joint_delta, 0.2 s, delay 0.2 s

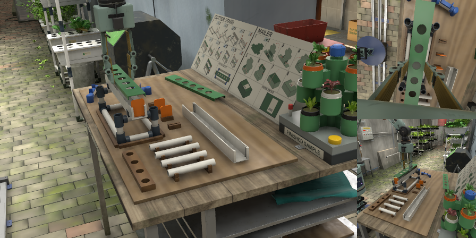R joints -10 32 105 0 44 100, 754 126 202, 0 0 -100, 100 0 0, 57. Torso joints 153. Base. Camera 476 -1287 628, 29 87 -39, 93 -35 -7

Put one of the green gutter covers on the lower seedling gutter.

R508502505530488474493
